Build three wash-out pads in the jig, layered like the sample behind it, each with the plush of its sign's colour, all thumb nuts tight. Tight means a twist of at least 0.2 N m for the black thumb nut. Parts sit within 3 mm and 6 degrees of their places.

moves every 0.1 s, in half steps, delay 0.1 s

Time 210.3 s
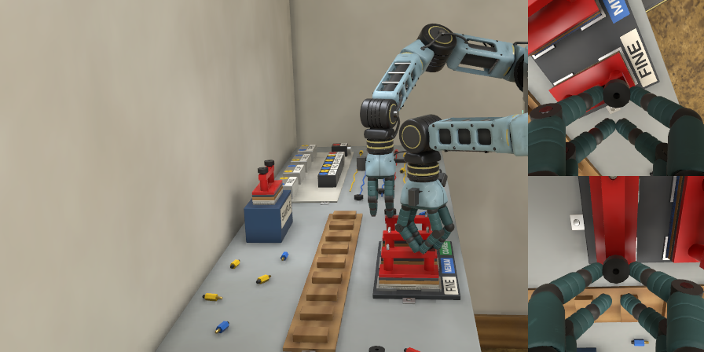C514 R558625654500600500480500402022t518481631i519519632m481513630r481487630e601541711 L569626592500600501578500438020t519519631i519482631m481493628r481507628e624562539

Rt500501500i500498499m500501500r500499500 L502498502t500497499i500505498m500499500r500500499
R502496502t500500501i500501500m500499500r500501500 L502496502t500501500i500499500r500501500
R502494502t500498500i500502500m500501500r500499500 L502494502t500502500i500498500m500498500r500503500
R502492502t500496500i500504500m500503500r500496500 L502492502t500504500i500496500m500496501r500505501
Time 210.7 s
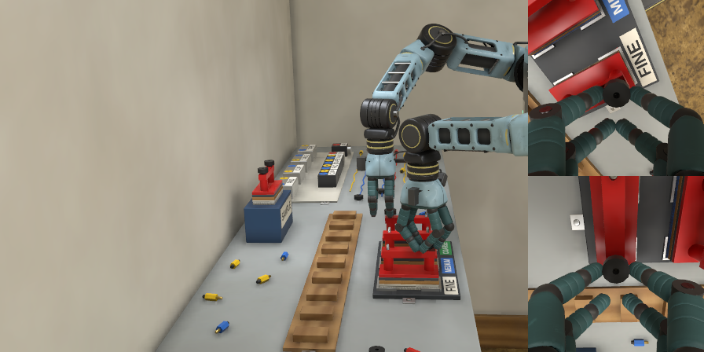C514 R558625654500600500480500402024t518480632i519520631m481514630r481486630e601541711 L569625592500600500578500438023t519520631i519481631m481492628r481508628e624562539

R504492497500470500500t500493499i500506500m500509500r500491500 L506492501500470500500t500507500i500494500m500488502r500512502
R504496489500424500500t500495500i500504500r500491501 L514494497500426500500t500505500m500487502r500513502
R507498482500382500500t500498500m500507501 L520498496500386500500t500502500i500497500m500488502r500511502
R508500480500360502500m500504501r500496501 L523498495500366500500t500499500r500508502
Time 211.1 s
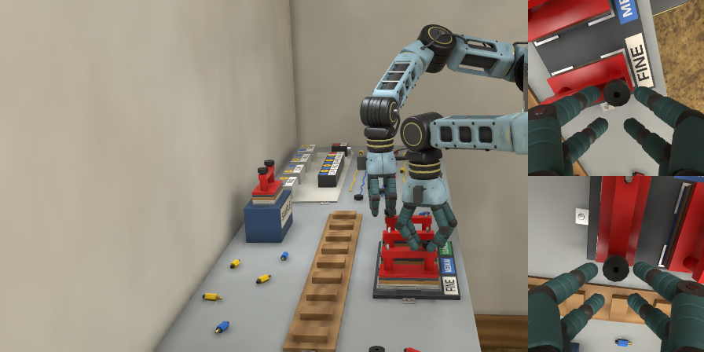C514 R558624653501600500505500400035t518474631i519525632m481521630r481479631e601541711 L570625592500600500591500459034t519526631i519476631m481482630r481518630e624562539

R513500483500354502500 L524500499500362500500m500495501
R517498484500354500500m500502500 L526498505500360500500
R522498487500354500500r500499500 L525498511500360500500
R523498491500354500500 L521498514500360500500r500501500
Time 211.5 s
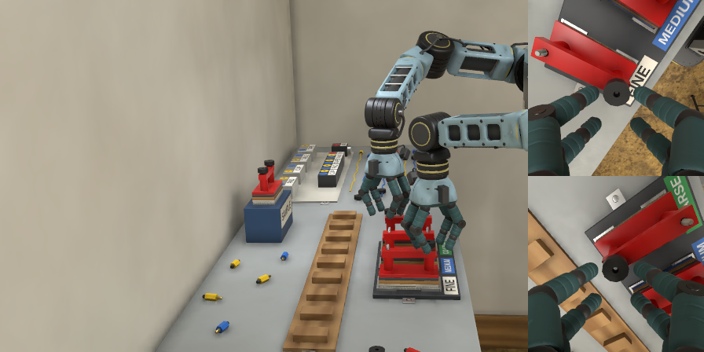C514 R560624650500600500579500439034t518475631i519525632m481524631r481476631e600545711 L574625592500600500592500539033t519525631i519475631m481476631r481524631e627560538

R524500499500354500500 L518498517500360500500
R525500503500354500500 L514498519500360500500
R526500507500354500500 L511498522500360500500
R525500511500354500500 L507500525500360500500
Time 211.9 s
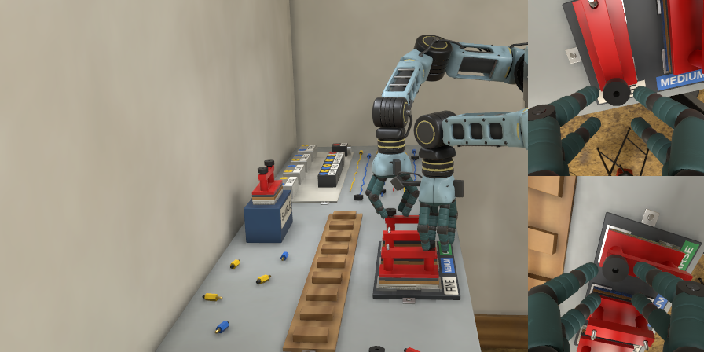C514 R564624649500600500597500522034t518475632i519525632m481525631r481476631e600547713 L577624594500600500533500594033t519525631i519475631m481476631r481524631e628559538

R520498516500354500500 L501500524500360500500
R516498519500354498500 L497500523500360500500
R513498522500354498500 L492498520500360500500
R509500523500354500500e499506525 L488498519500360500500
